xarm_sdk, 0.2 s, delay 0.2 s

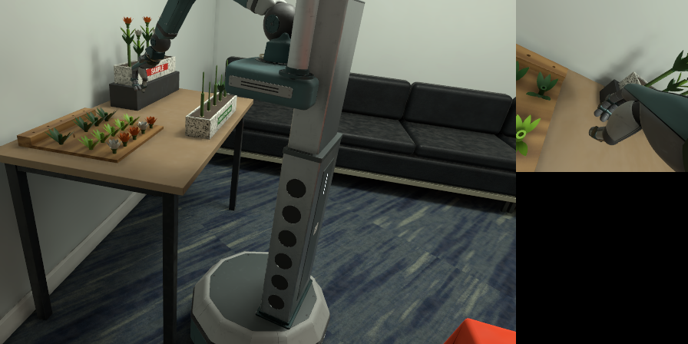R 718 -134 902, 2 0 -100, 97 -22 2, 21, tips 15 29 124, 24 64 126, 6 65 126. Base. Camera -341 1052 1281, 34 -84 -43, -90 -42 11
arm.set_servo_cartesian([718.4, -134.4, 902.3, 178.6, -0.1, 77.1])
arm.set_gripper_position(182)
arm.move_thumb(15.1, 28.9, 124.4)
arm.move_index(23.7, 64.4, 125.8)
arm.move_middle(6.3, 64.6, 125.6)
base.move(0.0, 0.0, 0.0)

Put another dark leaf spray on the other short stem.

arm.set_servo_cartesian([767.7, -44.7, 867.1, 179.9, 0.1, 84.8])
arm.set_gripper_position(186)
arm.move_thumb(15.4, 28.3, 124.6)
base.move(-0.1, 0.0, 0.0)
